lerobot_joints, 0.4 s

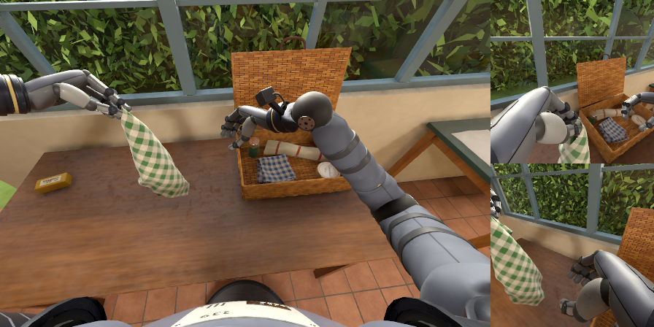R joints 46 23 -40 118 55 -73 55, 481 43 408, -17 62 -77, 93 36 9, 36, tips 15 22 124, 21 73 125, 4 72 125, -12 73 121, -28 75 109. L joints 87 92 -73 122 111 -42 34, 464 268 511, 9 -67 -73, -98 6 -17, 0, tips 15 -40 126, 22 -53 126, 4 -53 127, -12 -47 122, -28 -49 109. Torso joints 854. Base. Head 0 52. Camera 125 0 758, 62 0 -79, 0 -100 0
{"right_j1.pos": 46.3, "right_j2.pos": 23.5, "right_j3.pos": -40.2, "right_j4.pos": 117.6, "right_j5.pos": 55.0, "right_j6.pos": -72.9, "right_j7.pos": 55.0, "right_grip.pos": 37, "right_thumb_x.pos": 15.0, "right_thumb_y.pos": 21.6, "right_thumb_z.pos": 124.4, "right_index_x.pos": 21.2, "right_index_y.pos": 72.7, "right_index_z.pos": 125.0, "right_middle_x.pos": 4.0, "right_middle_y.pos": 72.4, "right_middle_z.pos": 125.2, "right_ring_x.pos": -12.3, "right_ring_y.pos": 73.0, "right_ring_z.pos": 121.4, "right_little_x.pos": -27.6, "right_little_y.pos": 74.7, "right_little_z.pos": 109.0, "left_j1.pos": 87.1, "left_j2.pos": 92.1, "left_j3.pos": -72.8, "left_j4.pos": 122.3, "left_j5.pos": 111.0, "left_j6.pos": -42.0, "left_j7.pos": 34.1, "left_grip.pos": 0, "left_thumb_x.pos": 15.2, "left_thumb_y.pos": -39.9, "left_thumb_z.pos": 125.6, "left_index_x.pos": 21.9, "left_index_y.pos": -52.7, "left_index_z.pos": 126.3, "left_middle_x.pos": 4.0, "left_middle_y.pos": -53.0, "left_middle_z.pos": 126.8, "left_ring_x.pos": -12.4, "left_ring_y.pos": -47.3, "left_ring_z.pos": 121.9, "left_little_x.pos": -27.6, "left_little_y.pos": -49.3, "left_little_z.pos": 109.5, "t1.pos": 853.6, "forward.pos": 0.0, "left.pos": 0.0, "turn_left.pos": 0.0, "pan.pos": 0.1, "tilt.pos": 52.0}

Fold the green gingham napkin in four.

{"right_j1.pos": 45.9, "right_j2.pos": 23.5, "right_j3.pos": -40.3, "right_j4.pos": 117.6, "right_j5.pos": 54.8, "right_j6.pos": -72.6, "right_j7.pos": 54.8, "right_grip.pos": 37, "right_thumb_x.pos": 15.2, "right_thumb_y.pos": 22.1, "right_thumb_z.pos": 124.4, "right_index_x.pos": 21.2, "right_index_y.pos": 72.8, "right_index_z.pos": 124.9, "right_middle_x.pos": 4.0, "right_middle_y.pos": 72.0, "right_middle_z.pos": 125.2, "right_ring_x.pos": -12.2, "right_ring_y.pos": 73.1, "right_ring_z.pos": 121.4, "right_little_x.pos": -27.5, "right_little_y.pos": 75.2, "right_little_z.pos": 109.0, "left_j1.pos": 86.7, "left_j2.pos": 92.4, "left_j3.pos": -72.8, "left_j4.pos": 122.6, "left_j5.pos": 111.0, "left_j6.pos": -41.6, "left_j7.pos": 33.8, "left_grip.pos": 0, "left_thumb_x.pos": 17.1, "left_thumb_y.pos": -64.4, "left_thumb_z.pos": 115.5, "left_index_x.pos": 19.8, "left_index_y.pos": -38.2, "left_index_z.pos": 120.4, "left_middle_x.pos": 4.6, "left_middle_y.pos": -45.1, "left_middle_z.pos": 123.0, "left_ring_x.pos": -12.4, "left_ring_y.pos": -47.2, "left_ring_z.pos": 121.9, "left_little_x.pos": -27.6, "left_little_y.pos": -49.3, "left_little_z.pos": 109.5, "t1.pos": 860.3, "forward.pos": 0.0, "left.pos": 0.0, "turn_left.pos": 0.0, "pan.pos": 0.0, "tilt.pos": 52.0}
